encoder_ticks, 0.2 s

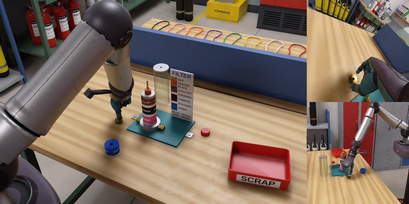R joints 8 58 32 96 19 5 -70, 556 224 32, 0 0 -100, 56 83 0, 20, tips 15 22 125, 16 69 125, 6 45 63, -10 43 56, -22 42 51. Torso joints 711. Base. Camera -23 -532 762, 58 57 -59, 68 -73 -5
2139,2710,2408,3141,2264,2110,1250,20,15,22,125,16,69,125,6,45,63,-10,43,56,-22,42,51,711,0,0,2048

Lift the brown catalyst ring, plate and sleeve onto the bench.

2142,2611,2394,3159,2306,2184,1320,39,15,9,125,16,83,125,6,45,70,-10,41,62,-22,40,56,711,0,0,2048
